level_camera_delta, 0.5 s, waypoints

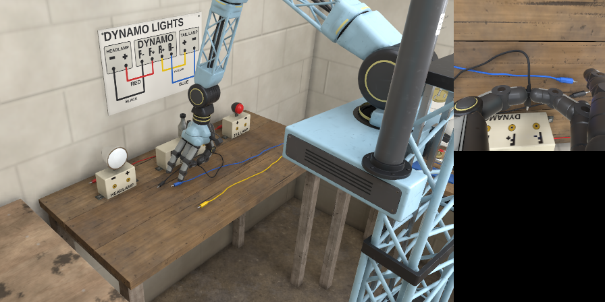R -89 787 1266, -10 99 0, -71 -7 -70, 3, tips 0 -15 156, 30 95 176, 0 11 159, -30 98 175. Base. Camera 1692, 1 50 87, 100 -3 0

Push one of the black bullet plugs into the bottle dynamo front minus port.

R473519499500495501497t500516491i500500500m500473481r500500500
